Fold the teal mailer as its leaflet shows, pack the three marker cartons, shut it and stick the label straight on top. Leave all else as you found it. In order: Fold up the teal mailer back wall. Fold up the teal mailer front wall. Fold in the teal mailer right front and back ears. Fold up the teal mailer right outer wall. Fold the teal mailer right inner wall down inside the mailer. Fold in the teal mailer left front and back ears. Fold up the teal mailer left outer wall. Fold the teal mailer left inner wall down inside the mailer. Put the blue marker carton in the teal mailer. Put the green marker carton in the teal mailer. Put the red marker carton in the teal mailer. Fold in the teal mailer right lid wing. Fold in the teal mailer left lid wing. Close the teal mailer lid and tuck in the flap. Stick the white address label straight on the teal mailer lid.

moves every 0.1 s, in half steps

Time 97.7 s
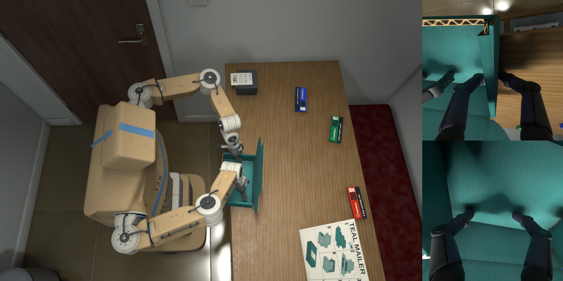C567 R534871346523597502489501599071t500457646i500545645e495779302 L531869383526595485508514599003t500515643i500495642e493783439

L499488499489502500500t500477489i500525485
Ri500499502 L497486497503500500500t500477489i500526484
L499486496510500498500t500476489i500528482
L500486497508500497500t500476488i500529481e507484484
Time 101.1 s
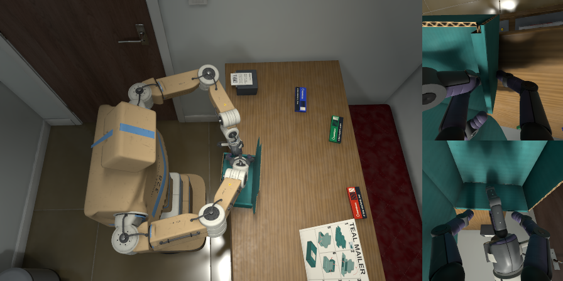C567 R529852380505580560400500508071t500456646i500544647e498775292 L531867383526594478509521597005t500513644i500492645e491783444

hold
hold
R501500499503500500500
R506504500
R504512499503502500500 Lt500496499i500510495
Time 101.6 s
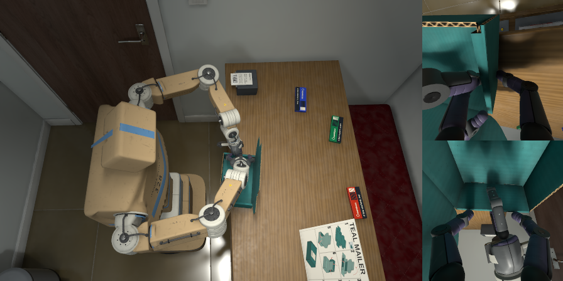C567 R529853381505579561400500508071t500456646i500544647e498776292 L531867383526594478509521597005t500513644i500492645e491783444

R500518500
R499520499
R497520497
R497514500
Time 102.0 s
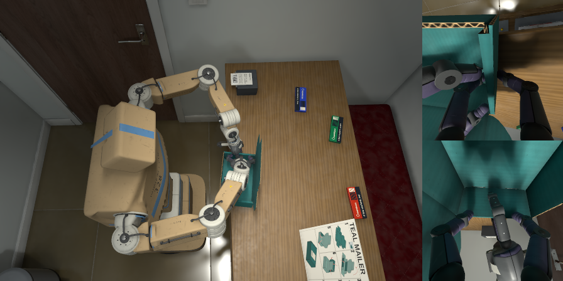C567 R530856380505579561400500509072t500456646i500544646e498779293 L531867383526594478509520598005t500514645i500493644e491783444

hold
hold
Li500508497
hold
R496496499
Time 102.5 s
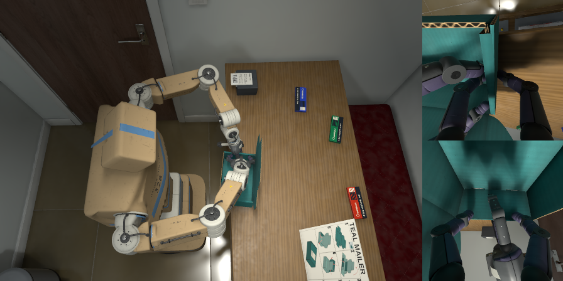C567 R530857381506579561400500509072t500456646i500544646e498779293 L531867383526594478509520598005t500515645i500493644e491783444

R496484499
R497472500 Lt500496499i500506498
R497464500 L496502496t500499499i500502499
R497468500 Lt500501500i500499500
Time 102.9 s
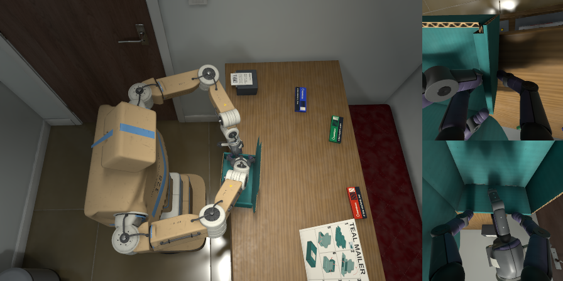C567 R530854381506579561400500509072t500456646i500544646e498777292 L531867383526594478509521597005t500514645i500492644e491783444

R497480497 L496500499t500504500i500498499
Lt500505501i500496500
L499496499t500509501i500488501
L499496499t500505501i500488502
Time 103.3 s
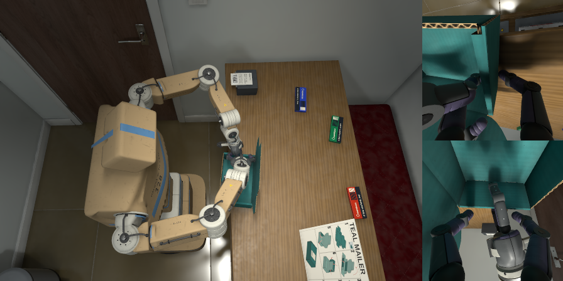C567 R530851381505579561400500509072t500456646i500544646e498775292 L531868383526594478509521597016t500520645i500487645e491783444

hold
hold
Li500498501
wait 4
L497496500
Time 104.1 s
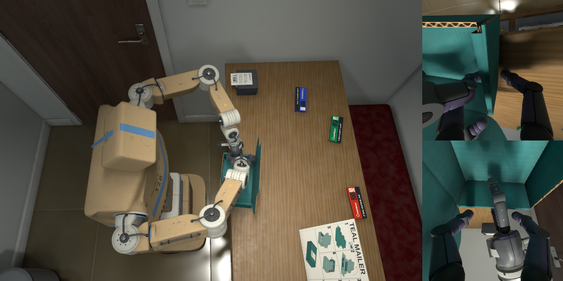C567 R530851381505579561400500509072t500456646i500544646e498775292 L531868383526594478509521597029t500523646i500477647e491783444

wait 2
L497496497
hold
R497496494499498499500
R493492473492494500500
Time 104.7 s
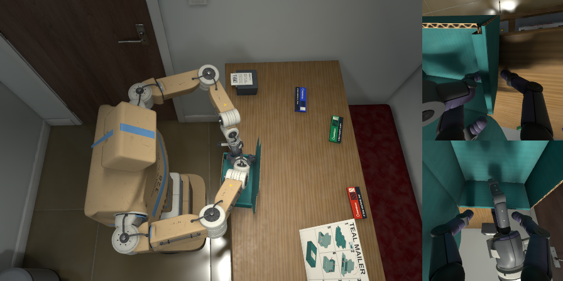C567 R530851380505579561400500508072t500456646i500544646e498775292 L531867383526594478509521597029t500523646i500477647e491783444

R488486449483492500500e503462489 L499490499t500503500i500497500
R487484437479490502500e501454487 L496462499508500500500
R487484437479492502500 L491430497517500500500t500505500i500495500
R488488438477502503500 L489408497520500500500
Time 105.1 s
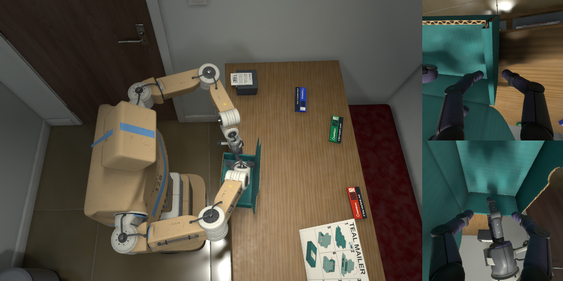C567 R528848369502586551400500503072t500456646i500544646e498766288 L531861383526595482509516598035t500526646i500475647e492777442

R491492444477518506500t500501500i500498500e496484499 L482408504518502501500t500504500i500495500e507418470
R495496453477538509500i500499500e494480506 L468422527513510501500t500503500i500497500e490416504
R500502460479556510500i500498500 L451438553510520501500t500505500i500495500e472428543
R502502466479566510500i500499500 L439454569507530501500t500505500i500495500e460452573
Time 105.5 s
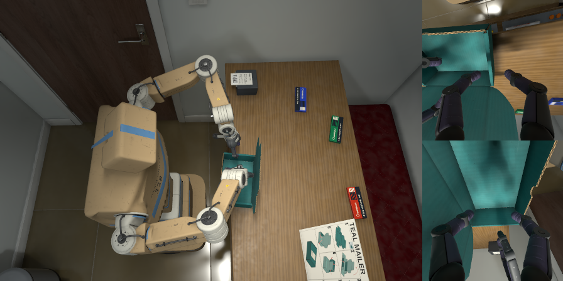C567 R527848359507593536404497527070t500456646i500543646e497762287 L525845388525596490516506599044t500531646i500470647e490762443

R502506466479570513500 L432468576506538503500t500505500i500495500e451474584
R504506467480570512500 L430474577507542504500t500505500i500494500
R504510467480572509500t500501500i500498500 L430474577507544504500t500505500i500494500
R505518474486568506500i500499500 L432472576507544504500t500506500i500493500
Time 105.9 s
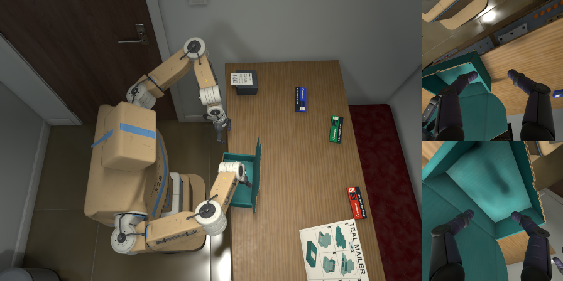C567 R529850352513598517429497571069t500457646i500542646e496762293 L511839404521597487543503590057t500537646i500463647e479758461

R507526482492566503500i500499500 L432472576507542504500t500505500e424482572
R510538487496568499500t500501500 L434474570506540503500t500506500i500494500e423482559
R510540493499562496500 L444478557506536503500
R506528497500540497500e497544523 L465486536504524501500
